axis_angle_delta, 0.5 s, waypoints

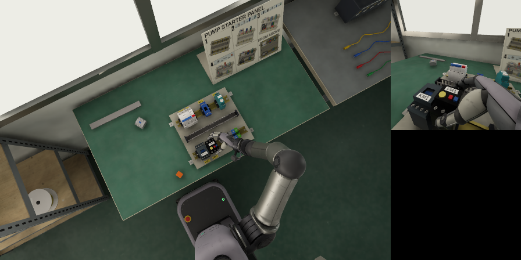R 420 -195 89, 3 71 -70, 100 -3 2, 61, tips 13 0 105, 20 73 106, 5 73 106, -9 36 47. Base. Camera 358 -66 1204, 15 -8 -99, -47 -88 0

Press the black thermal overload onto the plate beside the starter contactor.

position: 0.0 0.5 -0.5; rotation: -0.71 -0.38 -0.59 0.1; gripper: 4.7; thumb: 0.1 1.8 0.1; index: -0.1 -0.9 0.0; middle: 0.0 -1.1 -0.2; ring: 0.0 0.0 0.0
base: 0.0 0.0 0.0
